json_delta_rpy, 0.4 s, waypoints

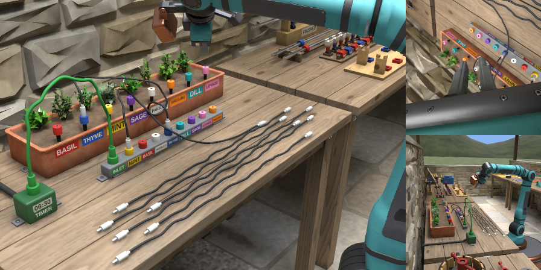R 559 59 1140, 38 -51 -78, -49 60 -63, 19. Camera -297 969 1527, 61 -65 -46, -72 -69 1

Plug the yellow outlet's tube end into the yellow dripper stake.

{"arm": {"position": {"x": 9.9, "y": -96.6, "z": 0.0}, "rotation": {"roll": 8.5, "pitch": -10.0, "yaw": -26.7}}}
